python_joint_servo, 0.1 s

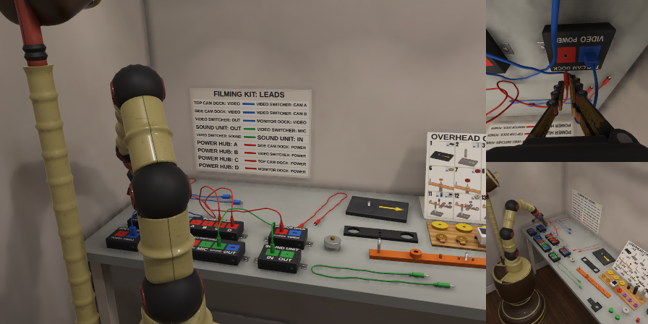R joints -46 1 30 98 -36 32 66, 524 386 887, 50 8 -86, -14 99 1, 11. Torso joints 26. Base. Camera -564 -447 1489, 86 40 -33, 41 -91 -4
arm.servo_j([-0.800, 0.014, 0.521, 1.702, -0.627, 0.551, 1.149])
arm.gripper.move(0.011)
torso.move(0.026)
base.move(0.000, 0.000, 0.000)

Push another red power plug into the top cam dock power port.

arm.servo_j([-0.808, 0.000, 0.514, 1.716, -0.606, 0.566, 1.136])
arm.gripper.move(0.007)
